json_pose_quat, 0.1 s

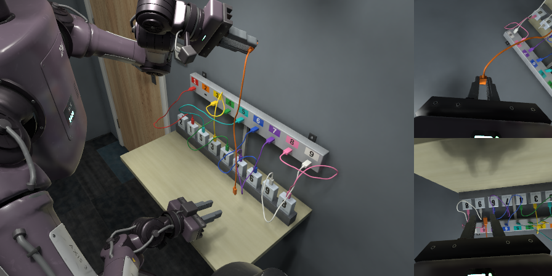R 420 -48 119, 86 39 -32, -41 91 1, 32. L 513 43 551, 91 2 -41, -36 51 -78, 15. Base. Camera 300 -542 796, 16 76 -63, 98 -20 0
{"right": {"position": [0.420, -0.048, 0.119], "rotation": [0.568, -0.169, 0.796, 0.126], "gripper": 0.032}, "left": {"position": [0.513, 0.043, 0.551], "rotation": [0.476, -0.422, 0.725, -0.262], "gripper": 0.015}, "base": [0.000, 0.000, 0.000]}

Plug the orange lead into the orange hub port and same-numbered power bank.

{"right": {"position": [0.451, -0.028, 0.134], "rotation": [0.528, -0.146, 0.831, 0.098]}, "left": {"gripper": 0.000}}
